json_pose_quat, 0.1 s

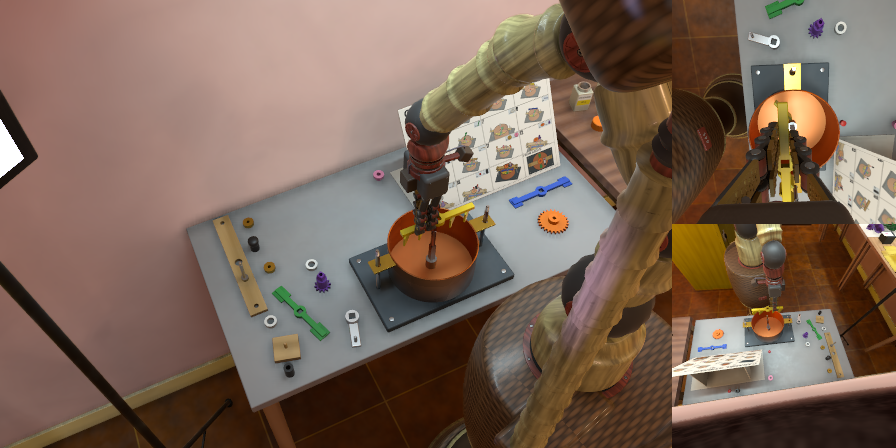R 422 16 1043, 0 0 -100, 98 -21 0, 12. Camera -149 565 2067, 52 -31 -79, -59 -81 -7
{"arm": {"position": [0.422, 0.016, 1.043], "rotation": [0.002, -0.778, -0.628, 0.000], "gripper": 0.012}}

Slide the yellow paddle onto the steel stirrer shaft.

{"arm": {"position": [0.427, 0.012, 1.039], "rotation": [-0.001, -0.778, -0.628, 0.004], "gripper": 0.003}}
